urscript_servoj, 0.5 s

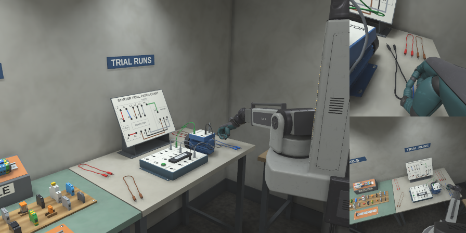R joints 58 79 94 39 -57 -34, 488 -463 51, 19 31 -93, 85 -53 0, 0, tips 18 41 103, 20 52 103, 7 33 81, -8 30 73, -17 31 65. Torso joints 704. Base. Camera 34 1213 667, 41 -88 -26, -91 -42 -1
servoj([1.0124, 1.3731, 0.094, 0.6822, -0.9884, -0.6009])
rq_move(255)
set_thumb([0.018, 0.041, 0.103])
set_index([0.020, 0.052, 0.103])
set_middle([0.007, 0.033, 0.081])
set_ring([-0.008, 0.030, 0.073])
set_little([-0.017, 0.031, 0.065])
set_torso([0.704])
set_base([0.000, 0.000, 0.0000])

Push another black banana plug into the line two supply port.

servoj([0.9703, 1.3548, 0.088, 0.5325, -0.9063, -0.7503])
rq_move(252)
set_thumb([0.018, 0.033, 0.104])
set_index([0.019, 0.062, 0.105])
set_middle([0.007, 0.035, 0.087])
set_ring([-0.009, 0.031, 0.078])
set_little([-0.017, 0.032, 0.069])
set_base([0.000, 0.000, 0.0001])
